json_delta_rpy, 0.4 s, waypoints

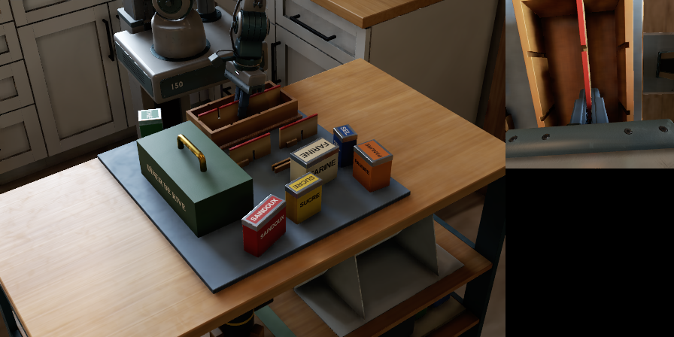R 378 12 47, 1 -19 -98, -100 -7 0, 4. Base. Camera 1726 -683 1015, -70 38 -60, 49 87 -3

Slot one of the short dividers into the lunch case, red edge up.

{"arm": {"position": {"x": -0.1, "y": 0.9, "z": 0.8}, "rotation": {"roll": -0.1, "pitch": 0.0, "yaw": 0.1}, "grip": 0.14}}
